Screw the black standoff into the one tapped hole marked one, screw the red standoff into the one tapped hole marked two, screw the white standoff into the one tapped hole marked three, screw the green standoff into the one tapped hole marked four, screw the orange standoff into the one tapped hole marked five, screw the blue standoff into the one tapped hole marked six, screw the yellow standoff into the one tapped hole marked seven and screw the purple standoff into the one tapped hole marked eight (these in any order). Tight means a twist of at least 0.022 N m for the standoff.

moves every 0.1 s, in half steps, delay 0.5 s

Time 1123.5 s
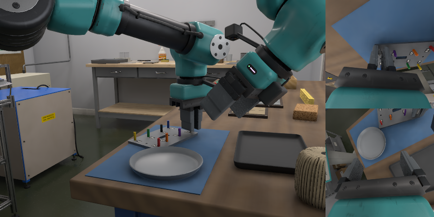C513 R524532373439573531561519577094 L514552421500600500425501434012

L500500500500394500500
L500500500500394500500
L500500500500394500500
L500500500500396500500
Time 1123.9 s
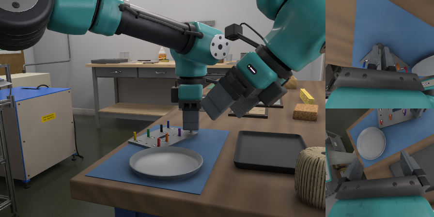C513 R524532373439573531561519577094 L514552421500600500496500400012

L500500500500396500500
L500500500500396500500
L500500500500396500500
L500500500500396500500
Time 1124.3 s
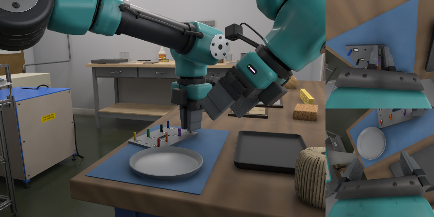C513 R524532373439573531561519577094 L514552421500600500568500427012

L500500500500394500500
L500500500500394500500
L500500500500394500500
L500500500500396500500
